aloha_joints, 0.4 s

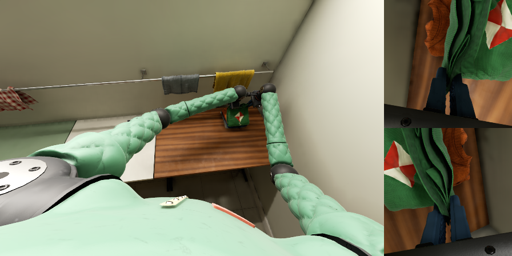R joints 34 14 -14 78 29 -87 -99, 948 -236 196, 30 23 -93, 88 31 37, 8. L joints 53 9 -66 75 30 -83 -15, 900 -105 196, 38 3 -93, -87 -32 -37, 7. Torso joints 927. Base. Camera 140 15 896, 57 14 -81, 24 -97 0
[0.919, 0.152, -1.145, 1.307, 0.523, -1.451, -0.254, 0.06, 0.589, 0.237, -0.246, 1.357, 0.511, -1.521, -1.725, 0.07, 0.927, 0.000, 0.000, 0.000]

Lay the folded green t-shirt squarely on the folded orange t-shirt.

[0.925, 0.140, -1.156, 1.223, 0.509, -1.380, -0.280, 0.05, 0.617, 0.216, -0.262, 1.260, 0.497, -1.436, -1.750, 0.05, 0.926, 0.000, 0.000, 0.000]
